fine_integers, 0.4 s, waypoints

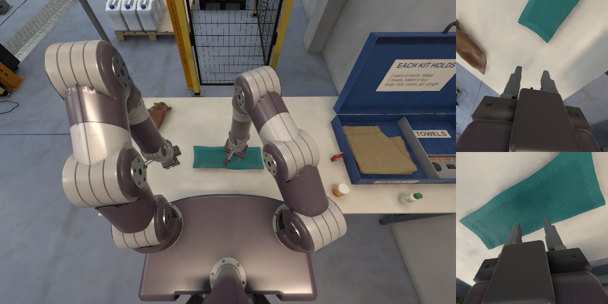R 402 -29 875, 11 6 -99, -32 -94 -9, 47. L 339 225 984, 32 4 -95, -87 -39 -31, 42. Base. Head 0 62. Camera 7 1 1666, 47 0 -88, 0 -100 0
40177,-2860,87531,-30210,5069,-1529,4735,33889,22492,98425,-24270,16024,-3655,4208,0,0,0,-14,10836

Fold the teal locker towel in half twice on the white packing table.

41448,-987,86098,-31155,1732,-592,4735,34277,23428,100266,-25261,15460,-2995,4208,0,-2,0,-21,10837
